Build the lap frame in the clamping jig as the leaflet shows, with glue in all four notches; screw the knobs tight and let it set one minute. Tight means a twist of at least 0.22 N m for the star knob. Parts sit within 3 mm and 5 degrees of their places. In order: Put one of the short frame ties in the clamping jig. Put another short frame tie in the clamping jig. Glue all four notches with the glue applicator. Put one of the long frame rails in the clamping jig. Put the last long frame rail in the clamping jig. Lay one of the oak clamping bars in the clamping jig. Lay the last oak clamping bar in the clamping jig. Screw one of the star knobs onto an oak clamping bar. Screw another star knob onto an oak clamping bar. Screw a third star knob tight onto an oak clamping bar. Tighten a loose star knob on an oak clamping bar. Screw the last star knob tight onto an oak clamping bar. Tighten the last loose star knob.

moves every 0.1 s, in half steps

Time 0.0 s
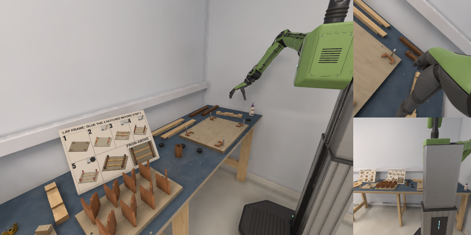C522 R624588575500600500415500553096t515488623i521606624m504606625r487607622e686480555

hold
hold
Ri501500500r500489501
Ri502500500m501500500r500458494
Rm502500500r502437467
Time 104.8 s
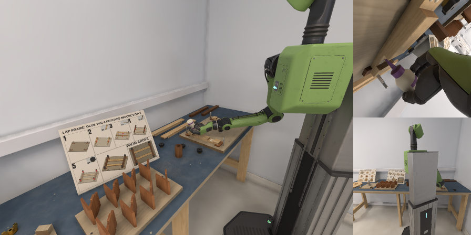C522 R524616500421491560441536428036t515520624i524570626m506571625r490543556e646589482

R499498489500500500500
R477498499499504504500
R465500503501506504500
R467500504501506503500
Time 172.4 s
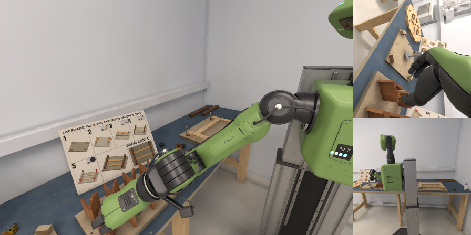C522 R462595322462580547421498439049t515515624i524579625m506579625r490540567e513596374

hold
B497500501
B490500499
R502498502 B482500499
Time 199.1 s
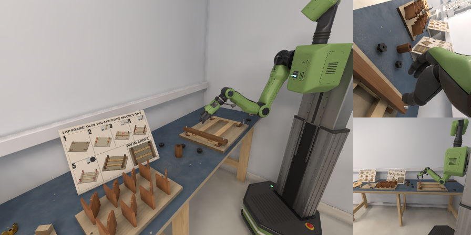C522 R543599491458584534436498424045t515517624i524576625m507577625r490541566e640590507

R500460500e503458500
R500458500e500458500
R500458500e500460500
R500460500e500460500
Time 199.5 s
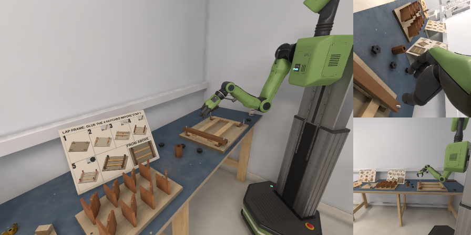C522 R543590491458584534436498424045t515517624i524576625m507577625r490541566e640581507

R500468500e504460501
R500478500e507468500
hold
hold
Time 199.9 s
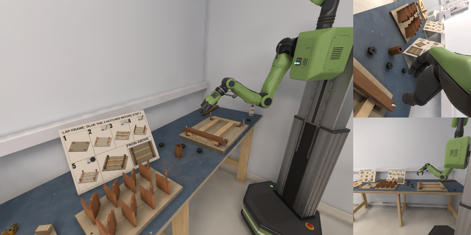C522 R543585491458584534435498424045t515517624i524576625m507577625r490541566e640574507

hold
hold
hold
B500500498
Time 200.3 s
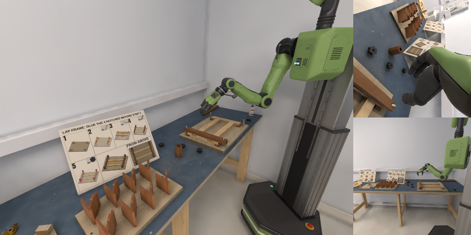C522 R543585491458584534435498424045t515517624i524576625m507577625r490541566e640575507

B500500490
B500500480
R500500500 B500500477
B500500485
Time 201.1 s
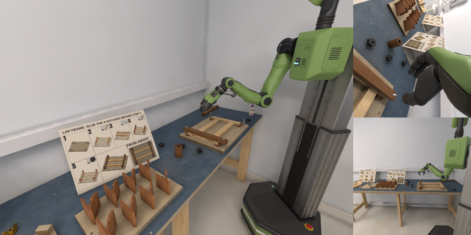C522 R543585499460584536431499427045t515517624i524576625m507577625r490541566e642574510

hold
R500508524501506498500t500498500i499502500m500502500
R501516552502514497500
R502526579502522494500i500502500
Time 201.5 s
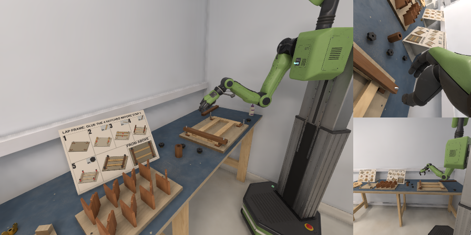C522 R544587504463584538428500430047t515516624i523578625m507578625r490541566e642575514

R505532600503526492500
R508536614504530493500
R508534621504532493500
R509534622504534493500
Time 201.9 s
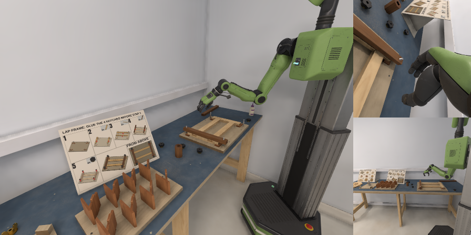C522 R546595530478585548414506450049t515515624i524579625m507579625r490541566e643575530

R511534623504534493500
R514534625503534495500
R517530625505534496500
R520528624505536496500
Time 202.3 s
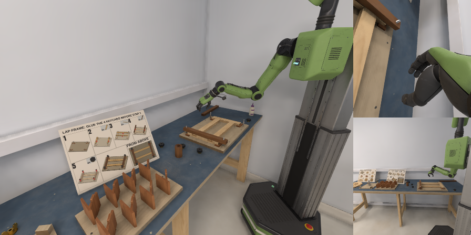C522 R549602553493584553405510471049t515515624i524579625m507579625r490541566e646572547

R520526624504536498500
R523526624504536498500
R525524623506536499500
R528522623504534501500
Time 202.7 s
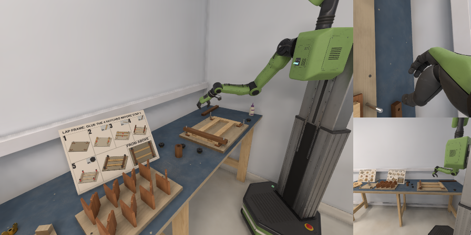C522 R556608582510583555401512500049t515515624i524579625m507579625r490541566e647566560

R530520624503534502500
R534518624505536503500
R540516623504536505500
R544516621504538505500
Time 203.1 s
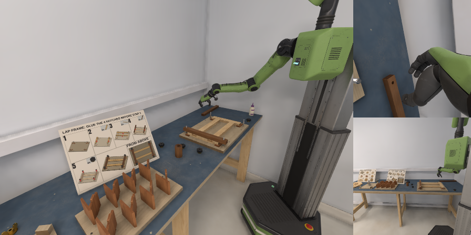C522 R564612608523582553404509527049t515515624i524579625m507579625r490541566e649560571

R546516621503538507500
R550516618503536509500
R555520612503534509500
R553524594502530508500
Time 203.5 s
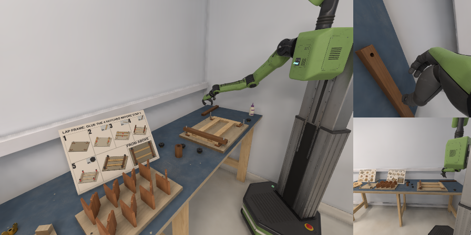C522 R575617632531583547414503551049t515515624i524579625m507579625r490541566e649554577

R547526573499524509500
R537524552500518507500
R527520535499512504500
R515510517
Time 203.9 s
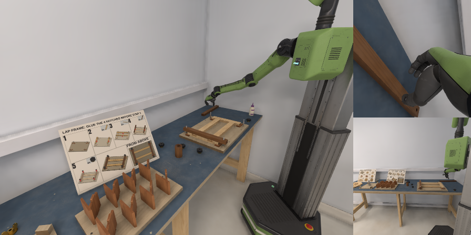C522 R582622642533585542421500561049t515515624i524579625m507579625r490541566e648552578

hold
R503498499500500500500
R501500498
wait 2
R500510500e502510501
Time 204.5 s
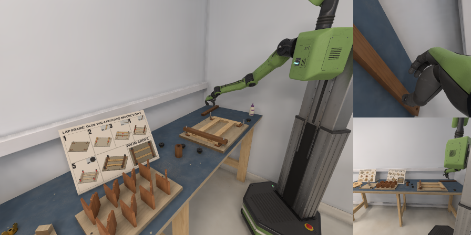C522 R583622642533585542421500561049t515515624i524579625m507579625r490541566e648552579

R500526500e502528501
R500542500e500542500
R498550499e497546498
R498550499e498546499
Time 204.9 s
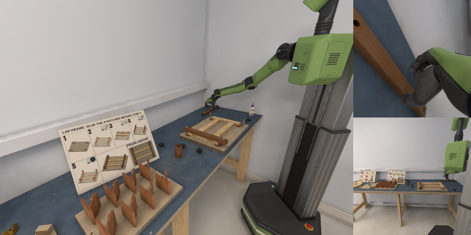C522 R583630642533585542421500561049t515515624i524579625m507579625r490541566e648560578

R498540499e503544502
R500522500e503528502
hold
hold
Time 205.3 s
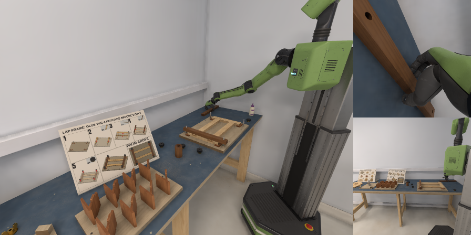C522 R583636642533585542421500561049t515515624i524579625m507579625r490541566e648566579

R501500498
hold
hold
Rt500505500i500495500m500495500
hold
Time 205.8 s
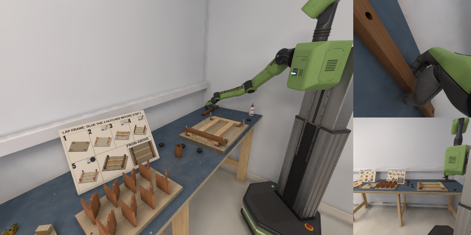C522 R583636642533585542421500561047t515516624i524578625m507578625r490541566e648566579

Rt500505500m500495500
Rt500504500i500496500m500495500
Rt500503500i500496500m500495500
Rt500503500i500496500m500495500
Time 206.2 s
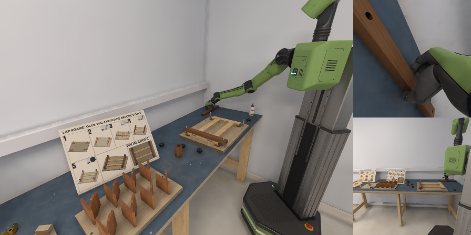C522 R583636642533585542421500561036t515521624i524572625m507571625r490541566e648566579

Rt500503500i500496500m499500500
Rt500504500i500496500m500501500
Ri500496500
Ri500499500m500498500
Rt501512497i499494498m500493498r500500498
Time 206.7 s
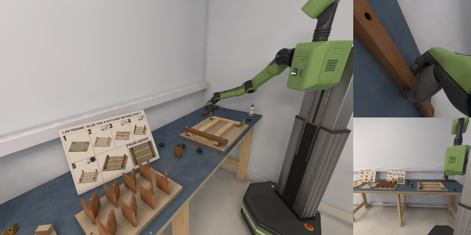C522 R583636642533585542421500561030t515524624i524569626m506570625r490541566e648566579

Rt502521494i498489497m499489496r500500497
Rt502521494r500500497
Rt501516496i499492498m500493498r500500497
Rt501515496r500500497
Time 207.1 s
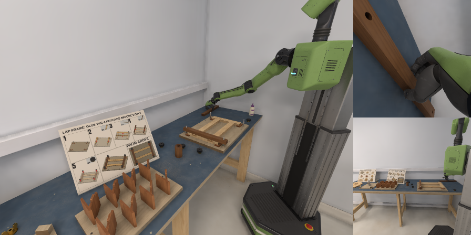C522 R583636642533585542421500561027t515526624i523568625m506568625r490541562e648566579

Rr500500497
Rr500501497
R500494500
R500482500r500501498e502484501
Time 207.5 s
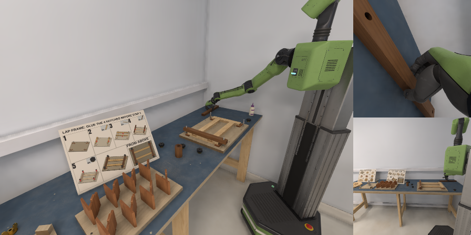C522 R583636642533585542421500561027t515526624i524568625m507568625r490541558e648566579

R500470500e500470500
R501466498t501517495i499491498m499492497r500501498e500466500
R502478497t502519494i499490497m499491496e500480500
Rt502522493i498489497m499490496
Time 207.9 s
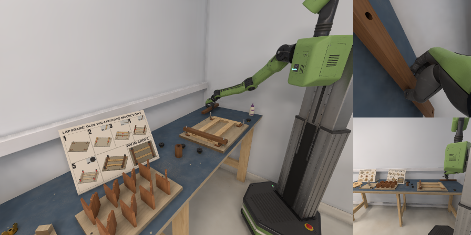C522 R583630642533585542421500561027t515526624i524568625m506568625r490542556e648560579

R498498499t502523493i498488497
hold
hold
hold
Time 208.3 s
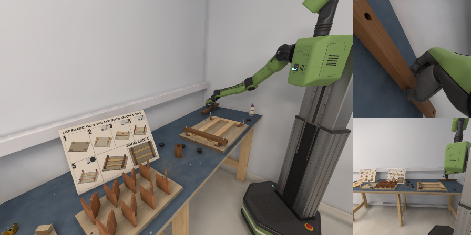C522 R583630642533585542421500561026t515526624i523568625m506568625r490543556e648560579

R499484497506492502500
R497470493511480502500
R495454489515466506500
R496442485516456508500
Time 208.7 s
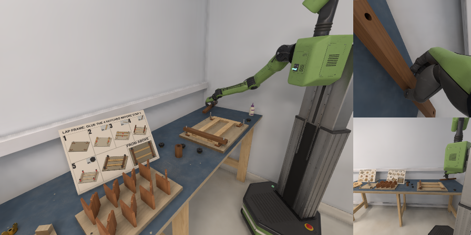C522 R582624642525582551413495549026t515526624i523568625m506568625r490543556e657558583

R496438473515448506500
R496442459514444500500
R497452440512442493500
R497464423511444488500
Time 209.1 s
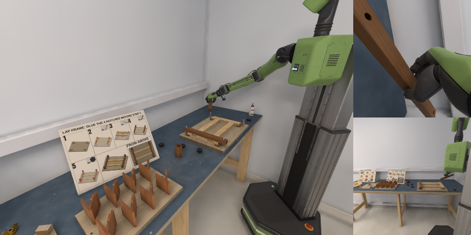C522 R580612634501576565401491511026t515526624i523568625m506568625r490543556e670544595

R500472401508444484500
R501476385506444485500
R503480374502448487500
R504482370498452489500t501522493m500490497
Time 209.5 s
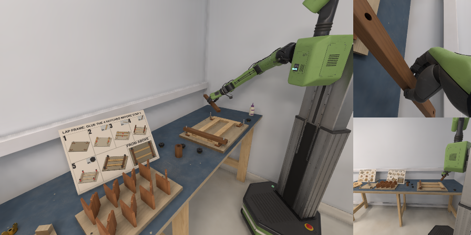C522 R578607611482574565404502471026t515526624i523568625m506568625r490543556e671530600

R508478370498456492500
R512474371500458493500
R519472373502458494500
R528476376501460496500
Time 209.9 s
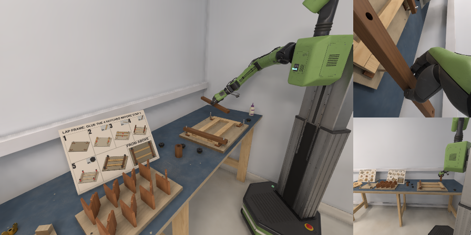C522 R580602584467575557418507443026t515526624i523568625m506568625r490543556e669524602

R548500390497464493500
R566526407491468492500
R570546436487478491500
R563552463484486492500
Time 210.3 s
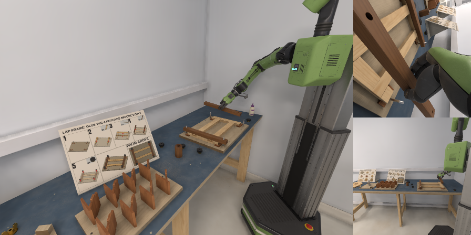C522 R592606563459580545434507425026t515526624i523568625m506568625r490543556e676528601

R550546483486494493500
R536534493488498492500
R519518496
hold
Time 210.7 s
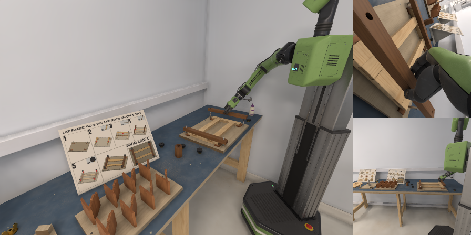C522 R600614560461585537436504423026t515526624i523568625m506568625r490543556e681531600

hold
R500500500500500500500
hold
hold
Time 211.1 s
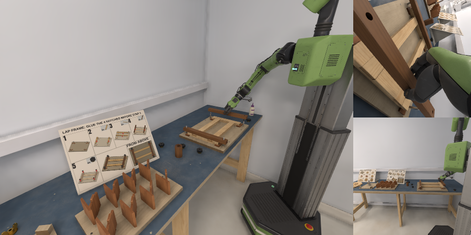C522 R600614561461585536436504423026t515526624i523568625m506568625r490543556e682531600

R501504498497500501500
R501510498496498502500
R501510498496498502500
R501506498498500503500
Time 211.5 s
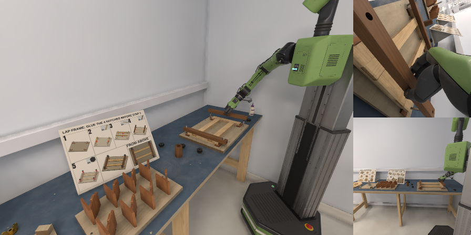C522 R600616560460585534437501422026t515526624i523568625m506568625r490543556e683533599

R499504497
R501502498499500502500
hold
R501500498
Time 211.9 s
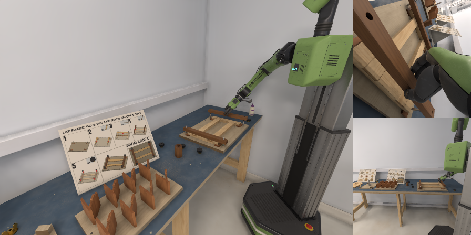C522 R600616560459585534437500422026t515526624i523568625m506568625r490543556e685535598

R500502500
hold
R499500502
R497500501499500502500
